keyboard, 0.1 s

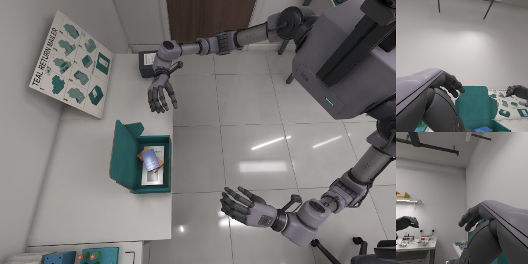R -88 657 396, 39 43 -81, -41 -71 -57, 65, tips 15 7 124, 24 87 126, 5 87 126, -14 86 121, -36 87 109. L 139 656 82, -65 43 63, 67 71 21, 74, tips 15 -2 125, 25 -91 126, 5 -92 125, -15 -92 121, -37 -91 108. Base. Camera 1667, 3 91 40, 100 -3 0

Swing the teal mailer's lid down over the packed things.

B 20 22 -2.8
